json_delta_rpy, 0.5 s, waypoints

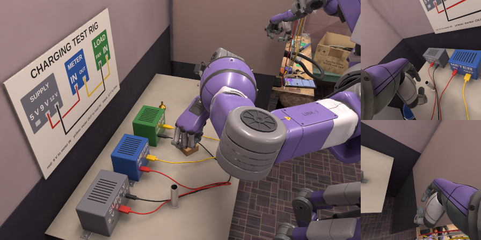R 451 -336 193, 0 0 -100, 99 -17 0, 9, tips 18 30 106, 18 64 108, 6 43 74, -10 40 66. L 391 358 177, -2 4 -100, -13 -99 -4, 8, tips 18 -30 106, 18 -64 108, 7 -43 74, -10 -40 66. Base. Camera 69 830 732, 46 -62 -64, -80 -60 0

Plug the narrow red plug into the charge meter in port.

{"done": true}
